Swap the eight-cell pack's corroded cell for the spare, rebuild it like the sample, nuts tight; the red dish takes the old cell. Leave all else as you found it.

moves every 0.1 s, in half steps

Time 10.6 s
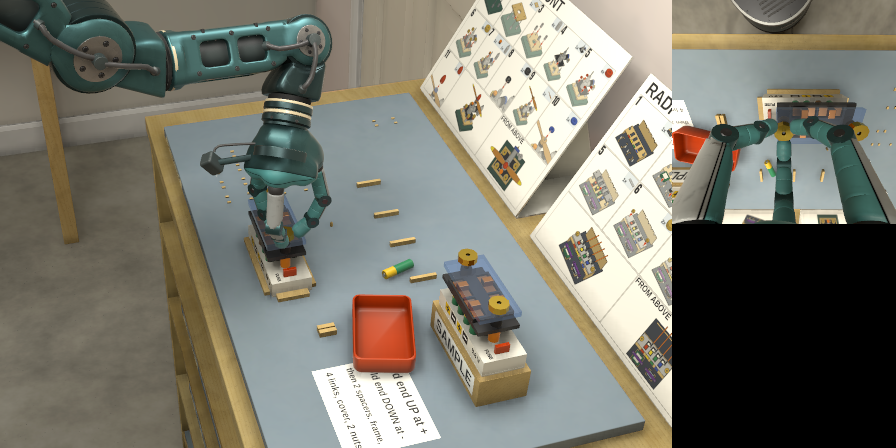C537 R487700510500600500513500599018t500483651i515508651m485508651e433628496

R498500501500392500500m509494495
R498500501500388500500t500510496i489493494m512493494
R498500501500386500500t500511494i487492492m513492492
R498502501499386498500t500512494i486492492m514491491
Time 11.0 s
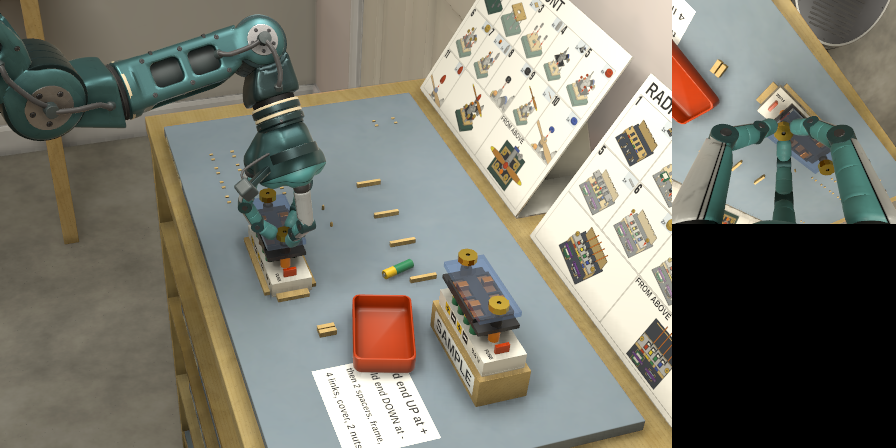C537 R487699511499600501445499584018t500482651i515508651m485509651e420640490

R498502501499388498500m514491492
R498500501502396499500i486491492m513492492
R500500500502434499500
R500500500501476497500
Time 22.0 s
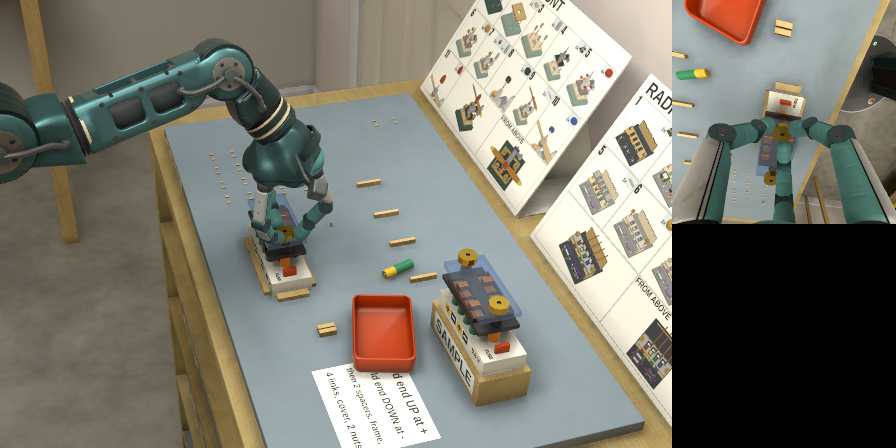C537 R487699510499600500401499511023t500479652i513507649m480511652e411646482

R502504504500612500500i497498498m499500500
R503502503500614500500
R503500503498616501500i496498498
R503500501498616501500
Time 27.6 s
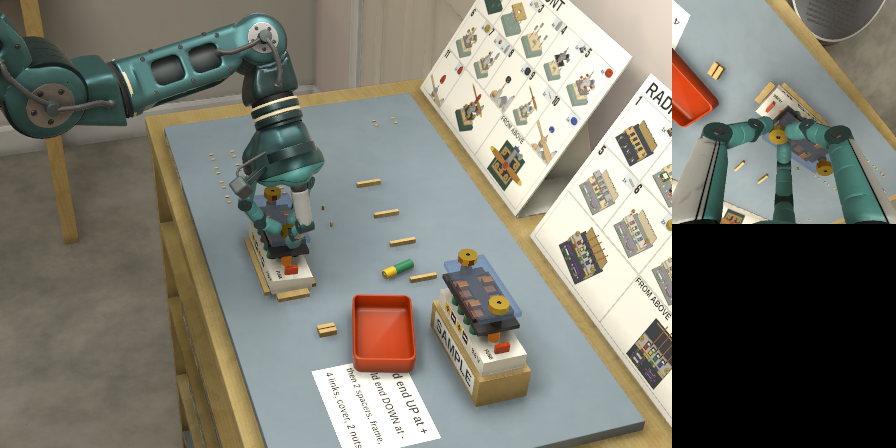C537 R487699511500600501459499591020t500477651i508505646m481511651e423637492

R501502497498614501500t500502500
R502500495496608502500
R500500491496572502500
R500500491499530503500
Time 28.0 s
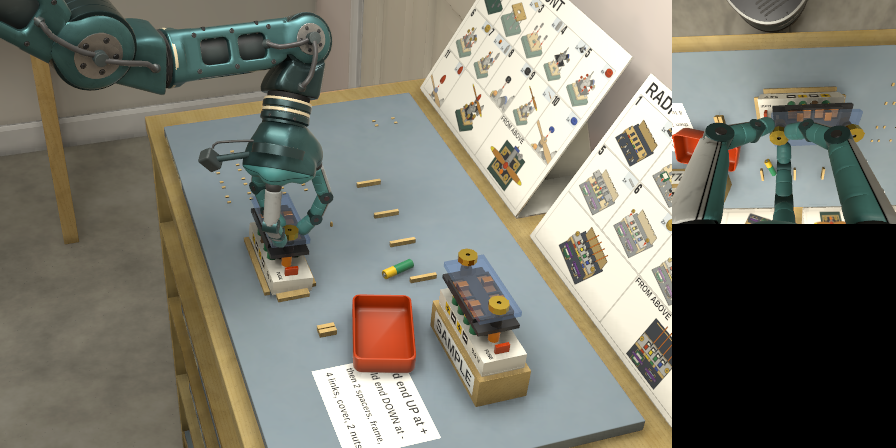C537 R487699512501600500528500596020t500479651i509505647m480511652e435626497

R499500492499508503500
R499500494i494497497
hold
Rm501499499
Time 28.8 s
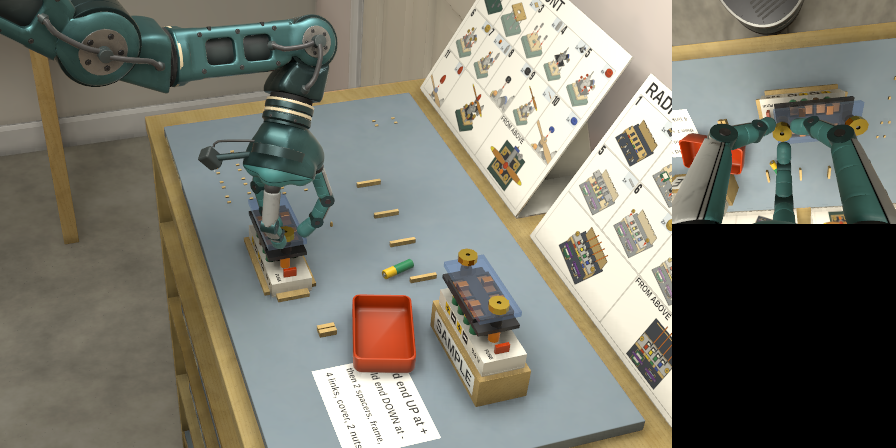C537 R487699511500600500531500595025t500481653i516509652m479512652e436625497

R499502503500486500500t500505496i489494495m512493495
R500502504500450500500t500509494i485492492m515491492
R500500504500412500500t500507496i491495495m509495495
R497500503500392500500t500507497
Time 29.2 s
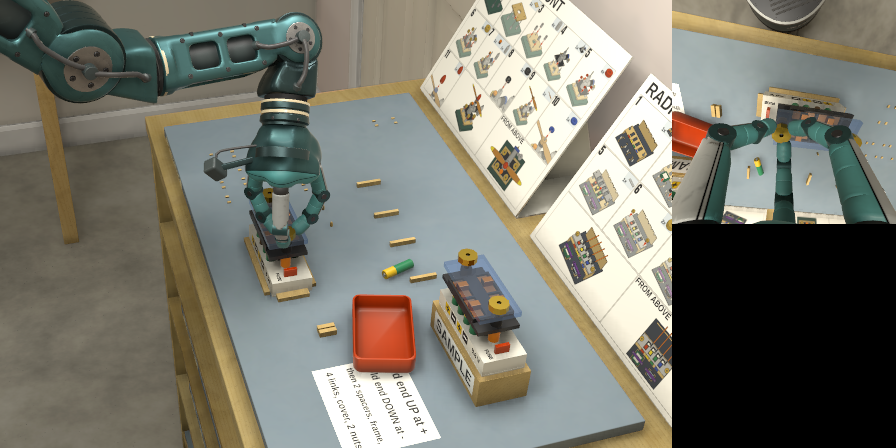C537 R487699511500600500495500600018t500481651i512507650m484509650e430631496

R497500503500388500500t500509496i490494494m510494495
R499500503499386498500t500510495i488493493m512493493
R500500504501386497500t500511495i488492492m513492493
R501502506502388499500i488492492m512492493
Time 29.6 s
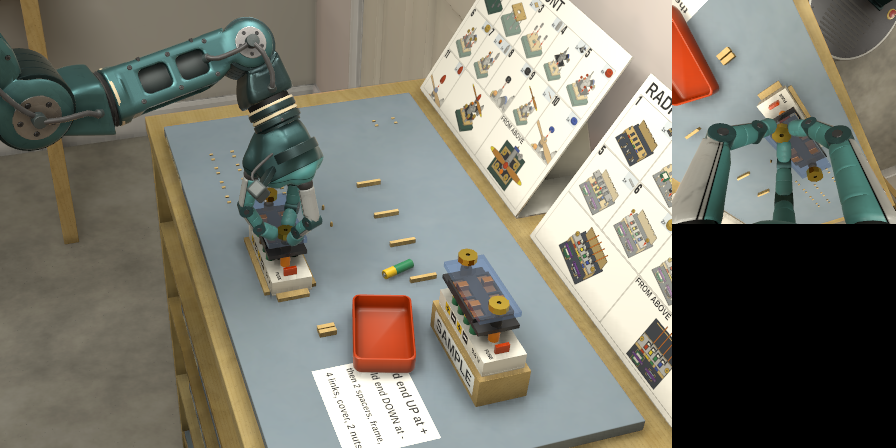C537 R487699511499600500423500564017t500481650i512507650m485509650e417642488

R501502506502388499500i488492492m512492493
R499502507502388499500
R499502507502394499500i487491492m512492493
R500502509502428499500i487491492m511492493
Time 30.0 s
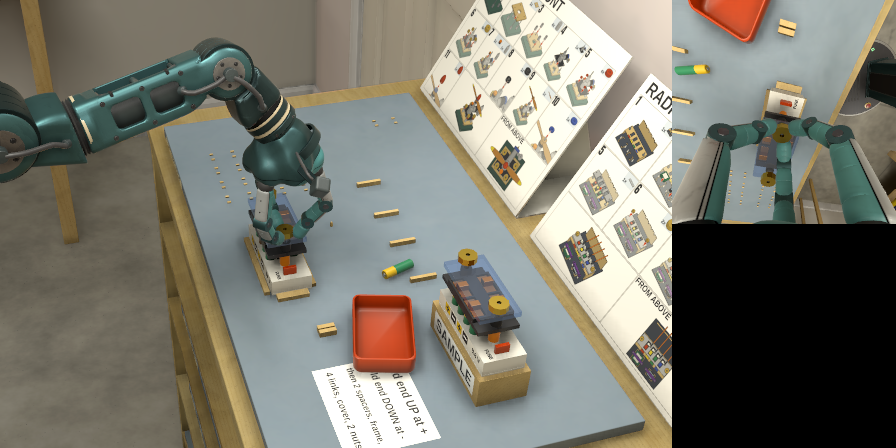C537 R487699510500600499401500488017t500482650i513507650m485509650e410646481

R500502509504470498500i487491492m511492493
Ri487491492m511491493
Ri487491492m511491493
R501500502500500500500i487491492m511491493
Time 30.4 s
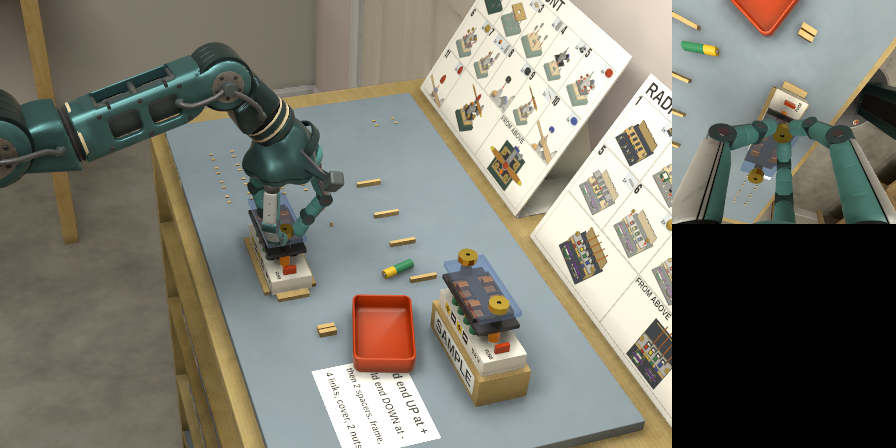C537 R487699510501600499403501475017t500482650i513507650m485509650e409647480

Ri487490492m511491493
Ri488491492m512491493
Ri488491492m512491493
R500500500500500500500i488490492m512491493
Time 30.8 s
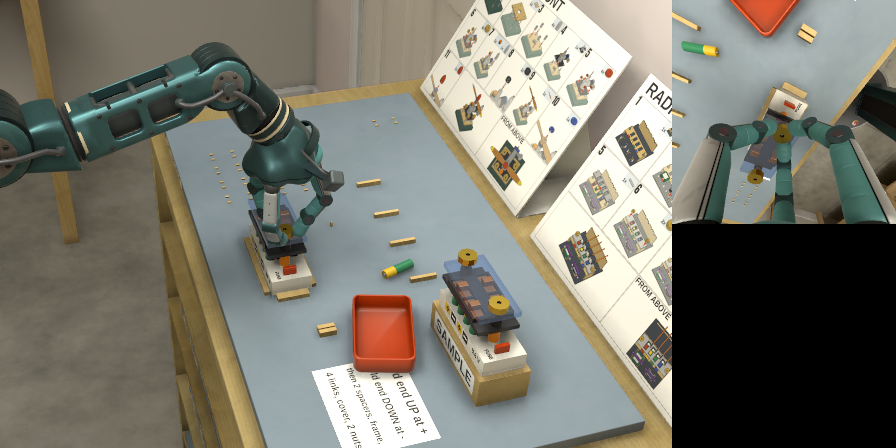C537 R487699510501600499403501475017t500482650i513507650m484509650e409647480

Rt500509496i488490493m512490493
Ri488490493m512490493
Ri488490493m512490493
Ri488490492m512490493
R500500500i488490492m512490493
Ri488490492m512490493
Ri488490492m512490493
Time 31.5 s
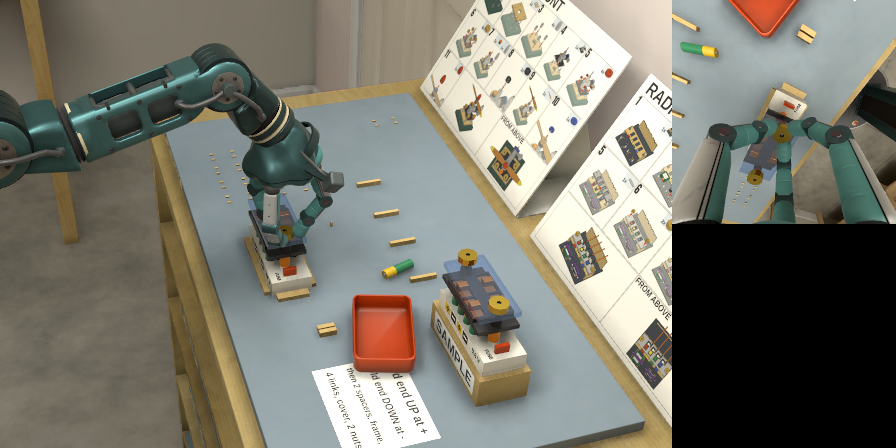C537 R487700510501600499403501475017t500482651i512507650m484509650e409647479

Ri488490492m512490493
R499500503t500506497i492493495m508493495
R499500507501502502500t500501499i498498499m502498499
R500498511503504503500t500499500i501500500m499500500
R500500509503508501500t500499500i501500500m498501500
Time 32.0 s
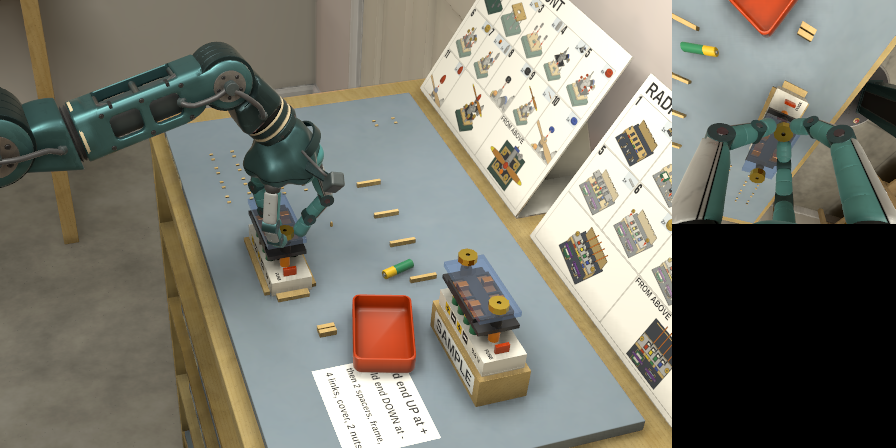C537 R487699511500600500403500477021t500481651i516509652m484509650e410646480

R498502505501522502500t500499500
R497502503501558502500t500499500
R498502501500592500500m501500500
R498502501500608500500i497498498
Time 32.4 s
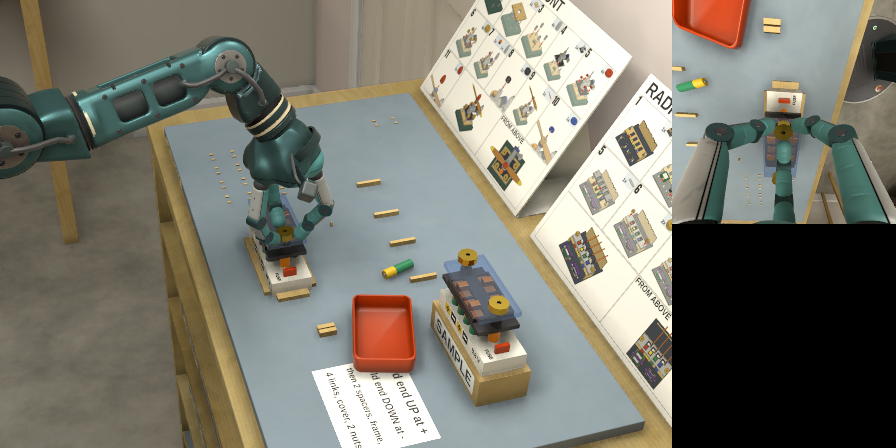C537 R487699511500600501403500525023t500479651i516509651m483510650e411645483

R500500500498612501500
R502500499498614501500i497498498
R502500499498614501500
R500500500498614501500
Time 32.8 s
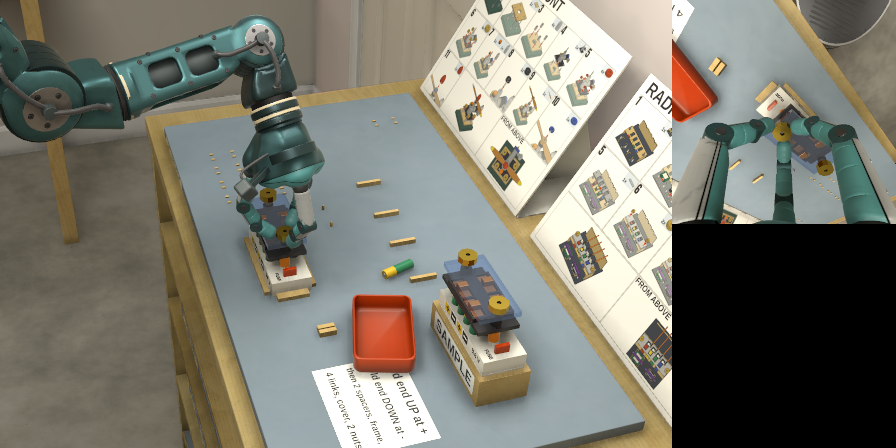C537 R487700511500600501453499588022t500479651i515509650m484509650e421639491

R500498500498614501500
R501498497498614501500i498499499
R501498497498602501500i498499499
R500498496498562501500
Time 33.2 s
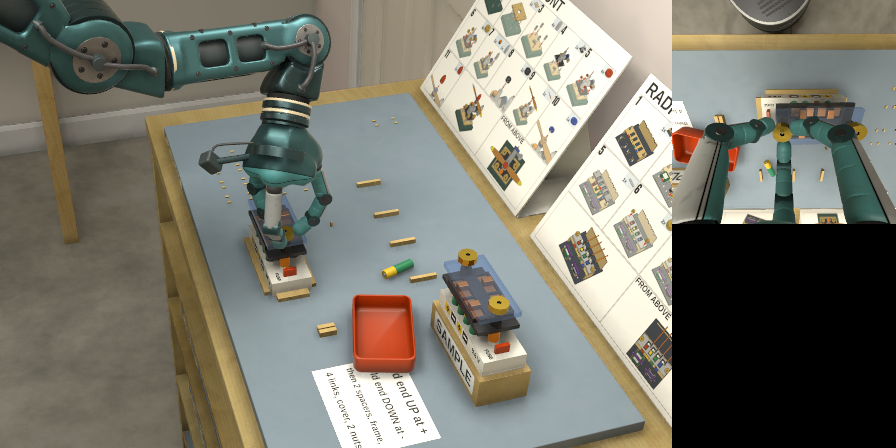C537 R487699511500600500528500596022t500479651i514508650m483510650e434627497

hold
hold
Rt500497502i503502502m496502503
R500500500t500502502i504502502m496502502
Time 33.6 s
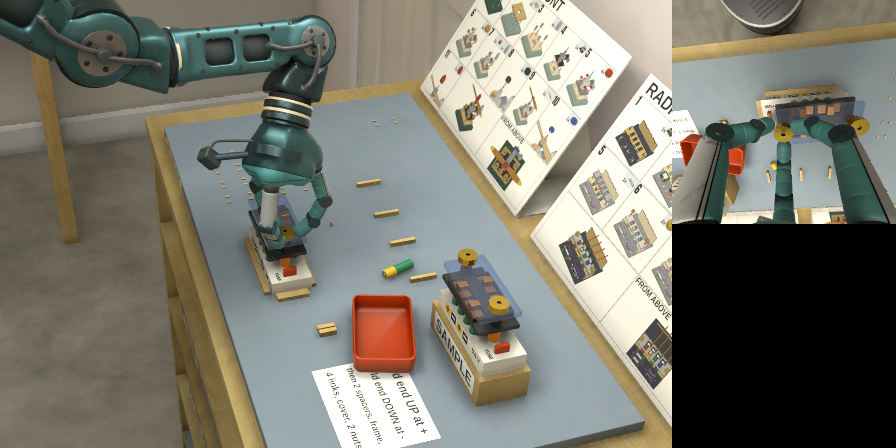C537 R487699511500600500531500595025t500478652i516509651m481511652e436625497

R500500500500498500500t500508501i504502502
R501500502500494500500t500502499i497498499m504498499
R499500503500482500500t500504497i490494496m511494496
R500500504500446500500t500508495i486492493m515491493
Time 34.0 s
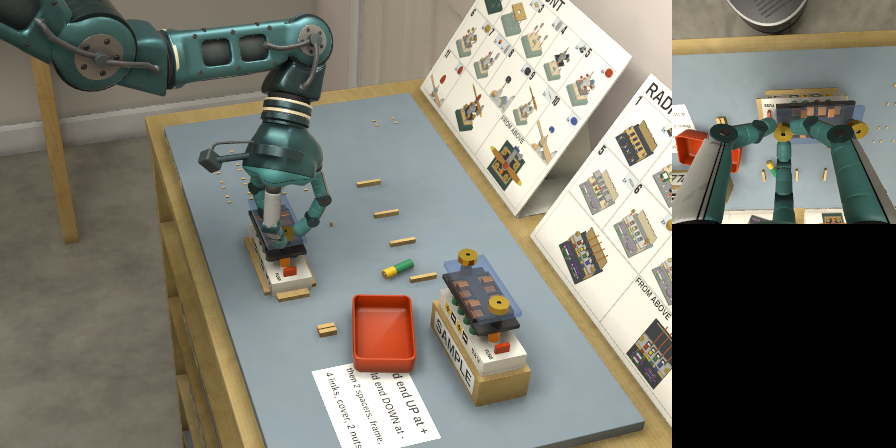C537 R487699511500600500520500598019t500481652i514508651m484509651e435626497

R499500503500410500500t500507497i490494496m510494496
R499500503500392500500t500506497i493496497m507496497
R499500503502388499500t500507497i492495497m508495497
R499500503502386499500t500508496i491494495m509494495
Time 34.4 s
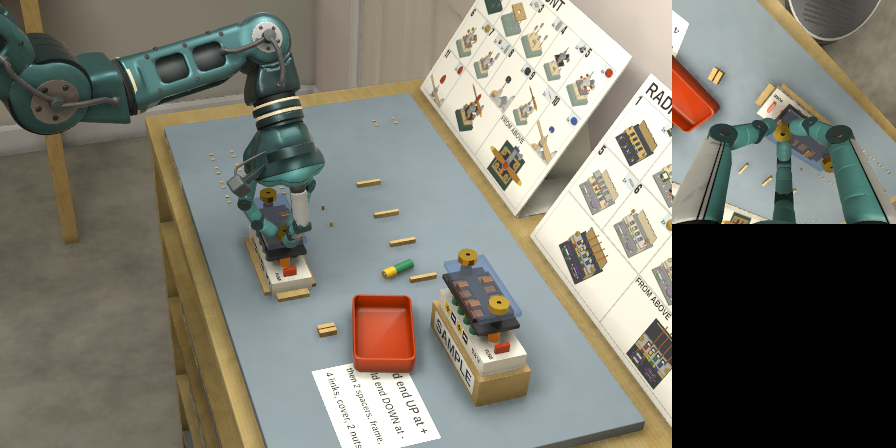C537 R487699511499600500445499584018t500481652i514508651m485509651e423637492

R498500505500386500500t500509496i490493495m510494495
R498502505499386498500
R498502505502388499500i490493494m509494495
R498502505502390499500i490493494m509494495
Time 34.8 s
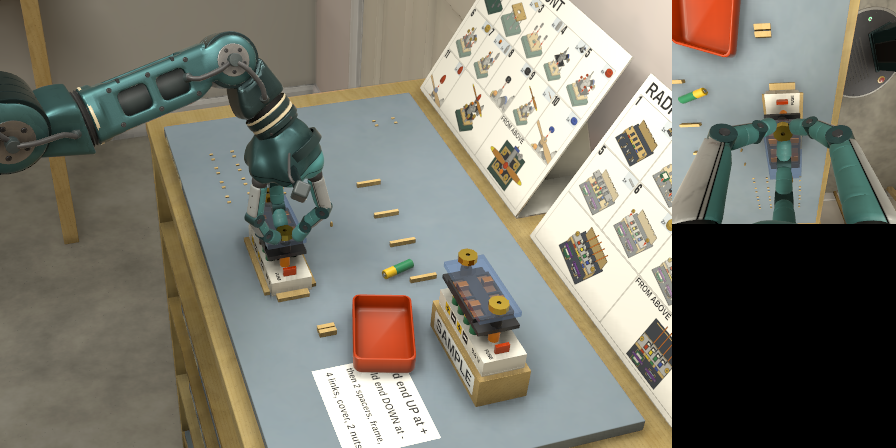C537 R487699511499600499401499515018t500481651i514508651m485508651e412645484

R498502505504396498500
R499500507504432498500i490492494m509494495
Ri490492494m508494495
Ri489492494m509494495
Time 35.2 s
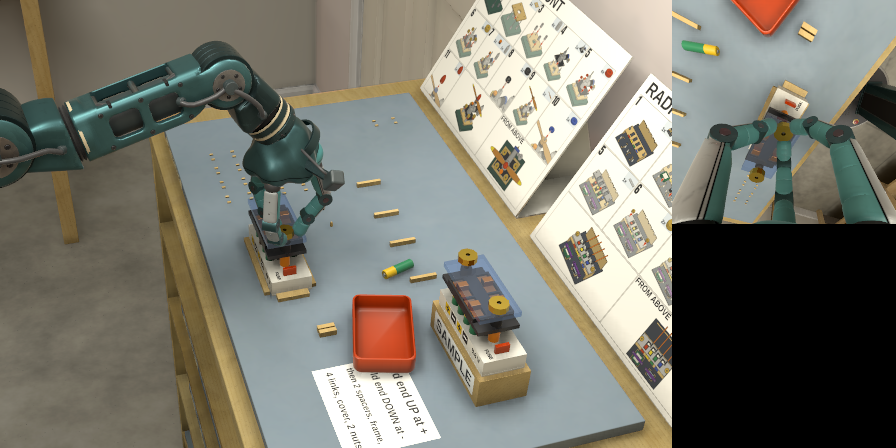C537 R487699511501600499403501475018t500481651i514508651m485508651e409647480

Ri489492494m508493495
R499500503500500500500i489492494m508493496
Ri489491494m508493496
Ri490491494m509493495
Ri490491494m509493495
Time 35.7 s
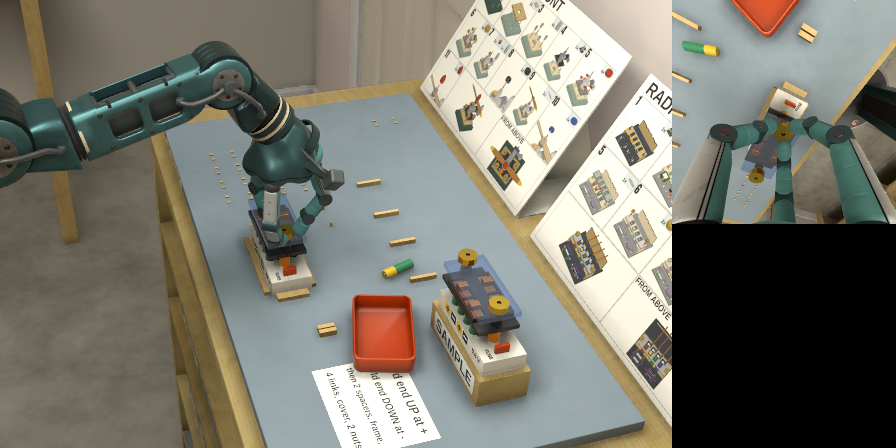C537 R487699511501600499403501475018t500481651i514508651m485509651e409647480

R500500500500500500500i490491494m509493495
Ri490491494m509493495
Ri490491494m509493495
Ri490491494m509492495
Rt500508497i490491494m509492495
R500500500i490491494m509492495
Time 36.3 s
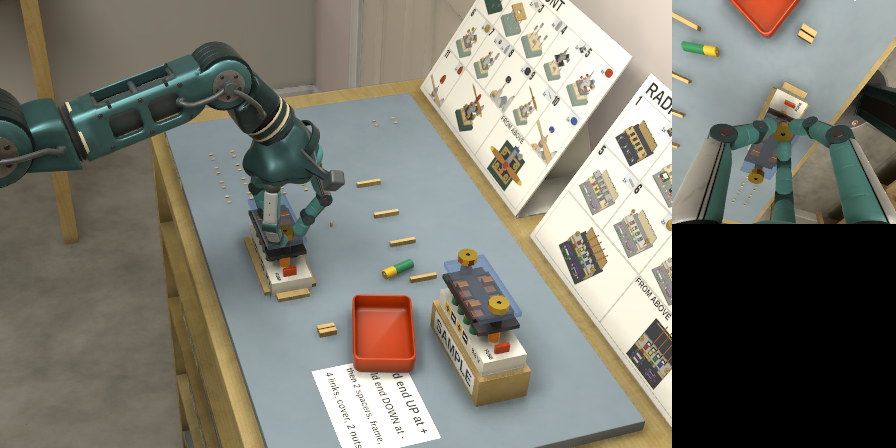C537 R487699510501600499403501475018t500482652i514508651m485509651e409647480

Ri490491494m509492495
Ri490490494m509492495
Ri490490494m509492495
R499500503t500505498i494494497m505495497
R498500505503502501500t500501500i499499500m501499500
R497500508503504503500t500499500i501500500m499500500
R499500507503508501500t500499500m498501500
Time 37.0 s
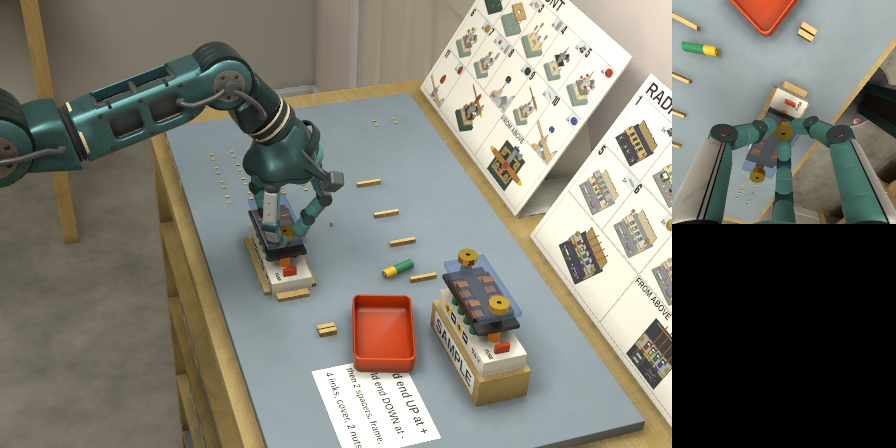C537 R487699511500600500403500476021t500480652i516509652m485509652e409647480

R498502505500526500500t500498500i501500499m498501500
R498502501499562503500t500497500i501500499m497502500
R498502501501594502500
R500500500500608500500
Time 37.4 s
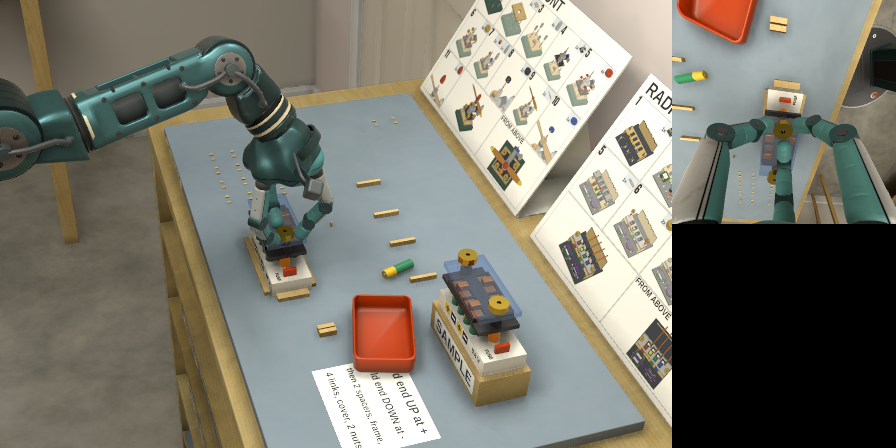C537 R486699511499600501402499517026t500477652i517510651m482510651e411645483

R502500499499612498500
R504500498497612499500i501501500
R503500501498612501500i502501500m499501500
R503498501500612500500t500499500
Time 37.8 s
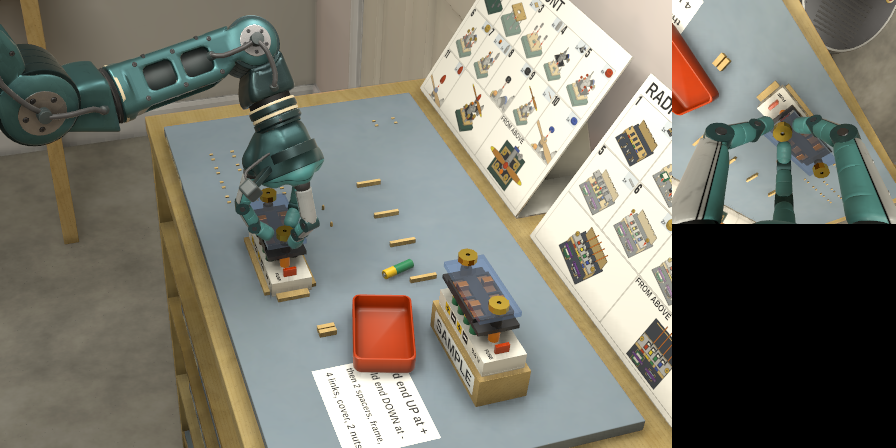C537 R487699511500600500446500584027t500477652i518511651m481511651e421638491

R502498499500612500500i502501501m498501501
R502500499500612500500i502501501
R501498497498598501500
R501498497498558501500
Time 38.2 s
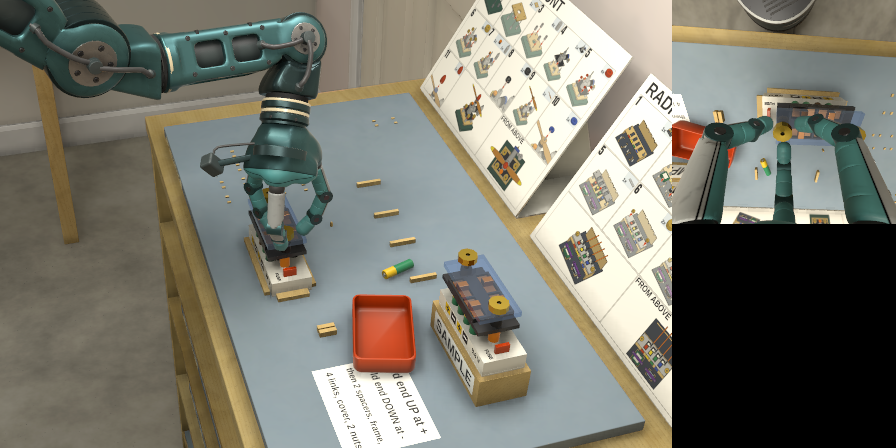C537 R487699511500600500523500597031t500476652i520512652m479512652e435626497

hold
Rt500499500
hold
Rt500503500i497498500m503498500
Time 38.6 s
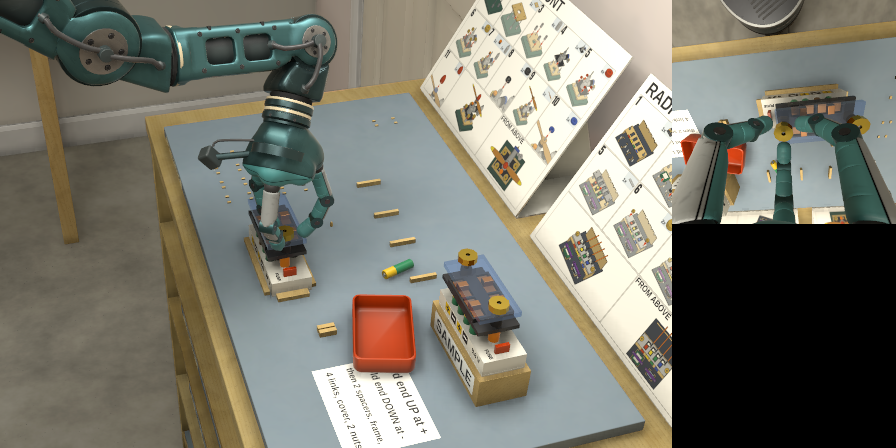C537 R487699511500600500531500595031t500476652i521512652m479512652e436625497

R500500500t500509500i492496500m508495500
R500500500500496500500t500501500i498499499m502499499
R498500501500492500500t500500501i499500500m501500500
R498500501500478500500t500502499i498499499m502499499
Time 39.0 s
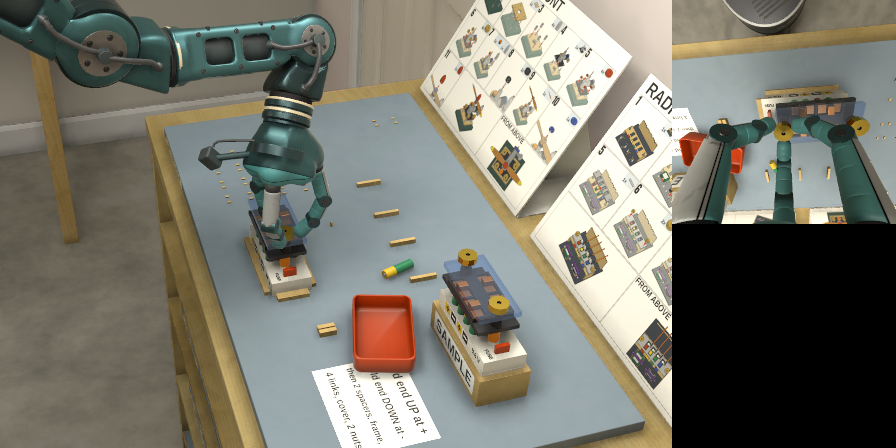C537 R487699511500600500528500596024t500479652i517510652m483510652e436625497

R499500503502440499500t500507498i492495497m508495497
R499500503502404499500t500511496i487493494m513492494
R498500501500390500500t500512495i487493493m513492493
R498500501500388500500i488493494m512493494
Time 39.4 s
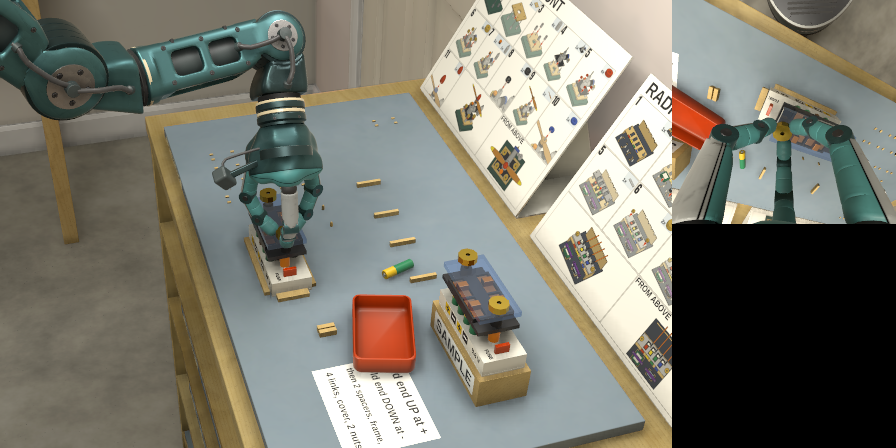C537 R487699511500600501469499595018t500481652i514508651m486508651e425635494

R498500501500386500500i489493494
R499500503500388500500t500511495m511493494
R499500503500388500500
R497500503502388499500
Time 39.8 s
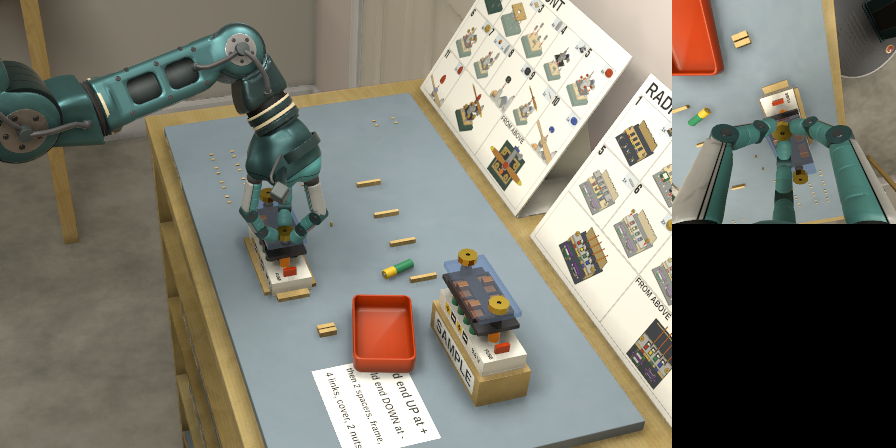C537 R487699511499600500409499541017t500481652i514508651m486508651e414644486

R497502503502390499500
R499502503502402499500
R500502504502442499500
R500502504502480499500
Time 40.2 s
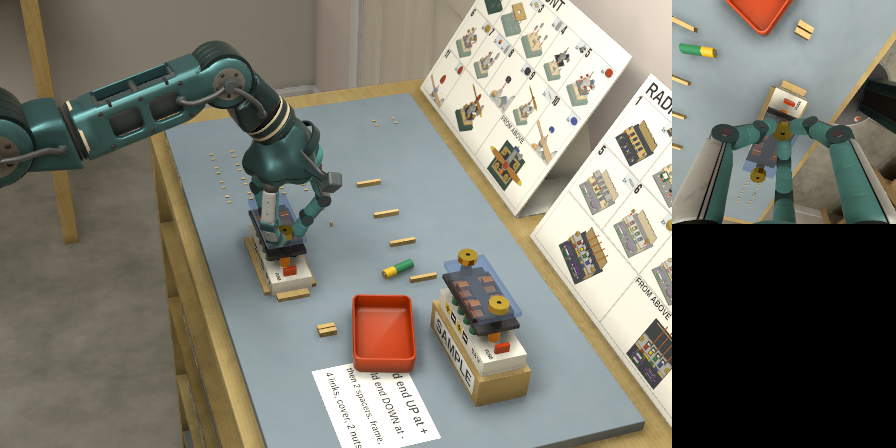C537 R487699511500600499403500476017t500481652i514508651m486508651e409647480

Ri489492494m510493495
Ri489492494m510493495
R501500502500500500500i489492494m510493495
Ri489492494m510493494
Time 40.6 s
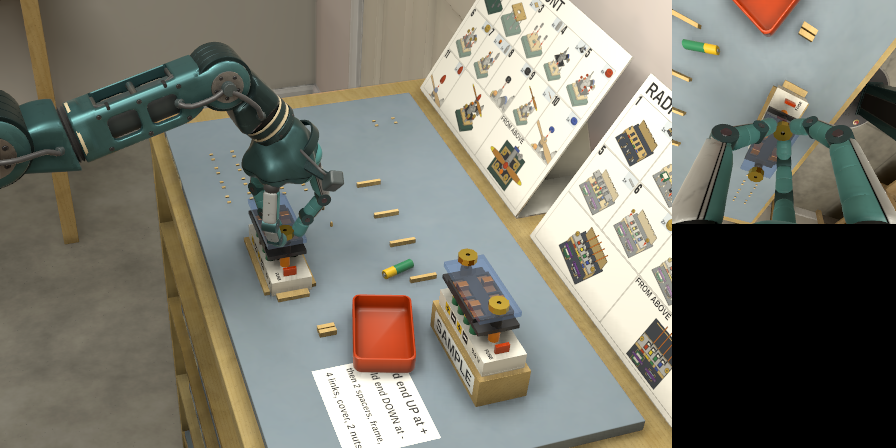C537 R487699511501600500403501474017t500482652i514508651m486508652e409647479

Ri489492494m510493494
Ri489492494m510492494
Rt500509496i491493495m508494495
R500502504501502502500t500503498i497497498m503498498
R498502505502504504500t500499500i501500500m499500500
R498502505502508504500t500499500
